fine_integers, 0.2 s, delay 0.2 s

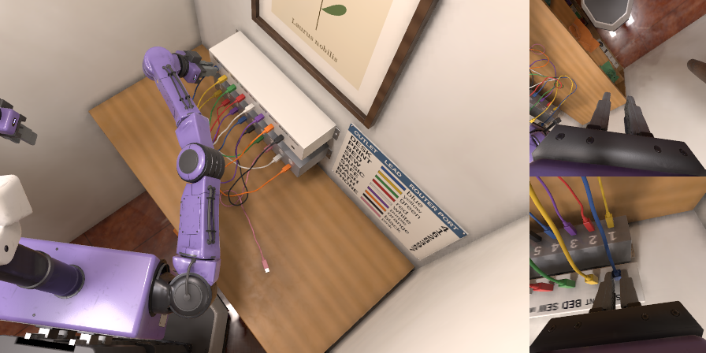R 749 -152 247, 54 -52 -66, 69 73 0, 14. L 354 201 422, 17 0 -99, 0 100 0, 27. Base. Camera -23 -410 1220, 40 4 -91, 13 -99 1
74914,-15238,24731,8602,21606,-3914,1394,35378,20073,42242,-9,29693,1,2709,0,0,0

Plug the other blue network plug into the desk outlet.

75978,-16313,24406,8379,21006,-4153,0,35474,20056,42212,-11,29702,-3,2709,-27,0,12
